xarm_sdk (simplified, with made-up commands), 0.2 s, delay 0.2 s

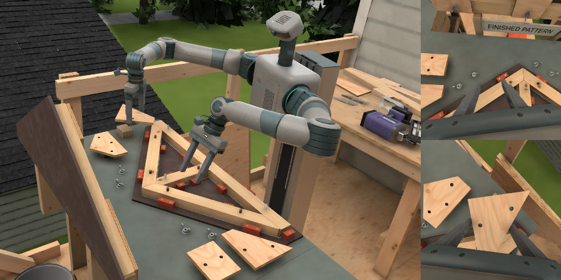R 626 -269 107, 0 0 -100, -67 -74 0, 109. L 591 311 161, 42 6 -91, 38 -92 12, 62. Base. Camera 1085 1395 977, -40 -77 -49, -91 41 9
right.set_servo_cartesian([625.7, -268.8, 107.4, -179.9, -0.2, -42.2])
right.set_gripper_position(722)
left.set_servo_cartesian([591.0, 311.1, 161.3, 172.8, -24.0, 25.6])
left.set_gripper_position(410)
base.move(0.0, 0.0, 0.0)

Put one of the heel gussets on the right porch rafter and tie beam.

right.set_servo_cartesian([589.6, -252.2, 107.4, -180.0, -0.1, -1.3])
right.set_gripper_position(658)
left.set_servo_cartesian([590.9, 311.0, 161.4, 172.7, -24.0, 25.6])
base.move(0.0, -0.1, 0.0)
